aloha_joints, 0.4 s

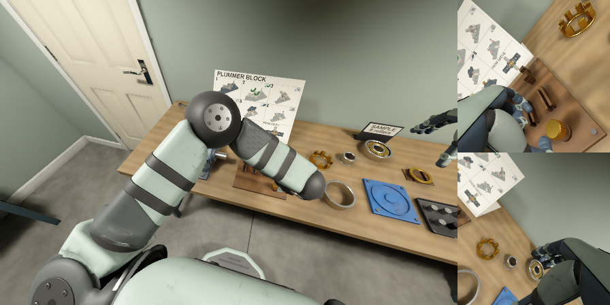R joints 169 58 47 103 80 -19 -52, 448 -358 343, 0 0 -100, 100 0 0, 81, tips 13 -10 103, 18 89 104, 3 90 105, -11 90 102. L joints 122 -19 64 98 69 6 30, 436 -101 76, -1 0 -100, -100 -8 1, 26, tips 13 -13 91, 13 -65 91, 6 -37 62, -8 -34 55. Torso joints 721. Base. Head 14 52. Camera 127 14 597, 60 16 -79, 25 -97 0
[2.124, -0.335, 1.119, 1.702, 1.198, 0.111, 0.530, 0.32, 0.013, -0.013, 0.091, 0.013, -0.065, 0.091, 0.006, -0.037, 0.062, -0.008, -0.034, 0.055, 2.954, 1.009, 0.816, 1.793, 1.390, -0.334, -0.900, 1.00, 0.013, -0.010, 0.103, 0.018, 0.089, 0.104, 0.003, 0.090, 0.105, -0.011, 0.090, 0.102, 0.721, 0.000, 0.000, 0.000, 0.248, 0.902]

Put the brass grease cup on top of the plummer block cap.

[2.110, -0.342, 1.104, 1.699, 1.188, 0.127, 0.533, 0.32, 0.013, -0.013, 0.091, 0.013, -0.066, 0.091, 0.006, -0.037, 0.062, -0.008, -0.034, 0.055, 2.955, 1.010, 0.816, 1.791, 1.391, -0.334, -0.903, 1.00, 0.013, -0.010, 0.103, 0.018, 0.089, 0.104, 0.003, 0.090, 0.105, -0.011, 0.090, 0.102, 0.721, 0.000, 0.000, 0.000, 0.248, 0.902]
